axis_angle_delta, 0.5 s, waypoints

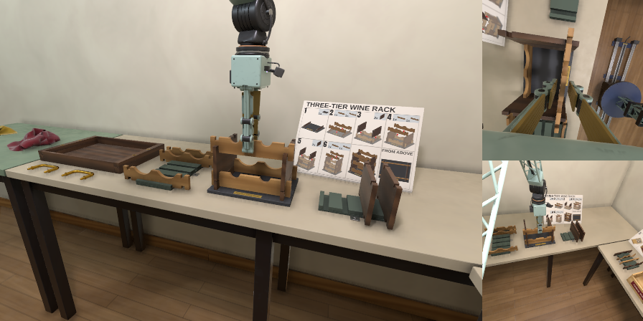R 782 -308 175, 0 0 -100, -100 -2 0, 32. Base. Camera 80 -531 377, 89 32 -33, 34 -94 1

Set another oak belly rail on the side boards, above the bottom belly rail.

position: 1.0 1.9 9.1; rotation: -0.34 -0.94 0.02 0.1
base: 0.0 0.0 0.0
